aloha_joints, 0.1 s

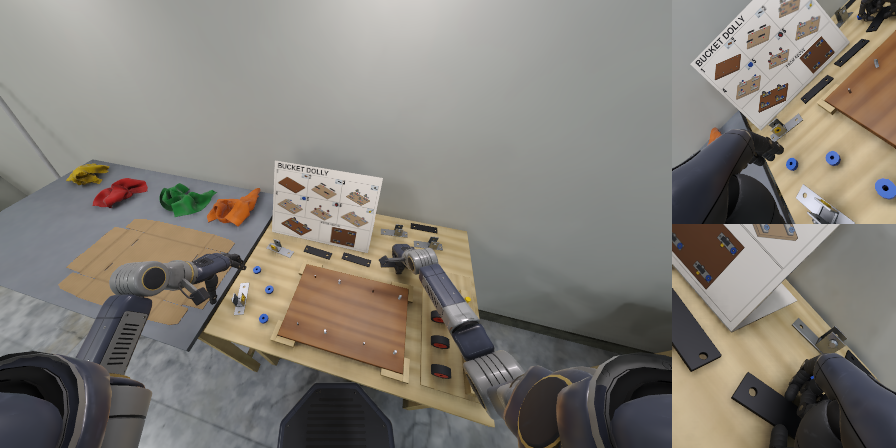R joints 41 26 -58 63 15 -42 13, 569 -231 -4, 0 0 -100, 100 1 0, 16, tips 17 25 107, 18 67 108, 6 44 69, -10 41 62, -21 40 56. L joints 102 40 -93 108 56 -68 -25, 409 312 160, 0 0 -100, -91 43 0, 96, tips 15 12 123, 21 -106 124, 4 -106 125, -13 -107 122, -28 -104 102. Torso joints 700. Base. Head 0 49. Camera 111 1 758, 66 0 -75, 0 -100 0
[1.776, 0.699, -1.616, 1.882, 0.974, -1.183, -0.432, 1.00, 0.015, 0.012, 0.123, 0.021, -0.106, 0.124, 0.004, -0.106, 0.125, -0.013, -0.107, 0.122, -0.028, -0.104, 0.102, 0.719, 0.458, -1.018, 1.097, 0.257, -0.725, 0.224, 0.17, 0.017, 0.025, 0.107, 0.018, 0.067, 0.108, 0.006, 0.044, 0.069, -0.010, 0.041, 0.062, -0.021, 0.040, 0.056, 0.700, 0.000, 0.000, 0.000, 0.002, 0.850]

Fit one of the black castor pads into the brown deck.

[1.775, 0.699, -1.616, 1.882, 0.974, -1.183, -0.432, 1.00, 0.015, 0.012, 0.123, 0.021, -0.106, 0.124, 0.004, -0.106, 0.125, -0.013, -0.107, 0.122, -0.028, -0.104, 0.102, 0.723, 0.457, -1.017, 1.111, 0.256, -0.738, 0.223, 0.01, 0.017, 0.031, 0.105, 0.019, 0.059, 0.105, 0.006, 0.044, 0.067, -0.011, 0.042, 0.060, -0.021, 0.040, 0.054, 0.699, 0.000, 0.000, 0.000, 0.000, 0.849]
